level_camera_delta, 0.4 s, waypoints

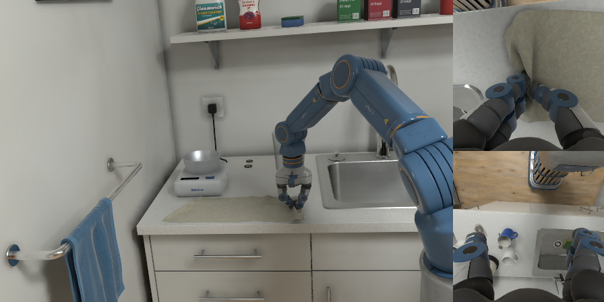R 788 235 1053, 0 100 0, -99 0 13, 115, tips 0 -72 116, 15 70 117, -15 70 117. L 160 579 1298, 2 100 0, -99 2 16, 0, tips 0 13 116, 16 -8 119, -15 -10 120. Camera 1514, -2 30 95, 100 8 0

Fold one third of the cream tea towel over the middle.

R499500501 L495504500500500500501t500492500i500502499m500504498
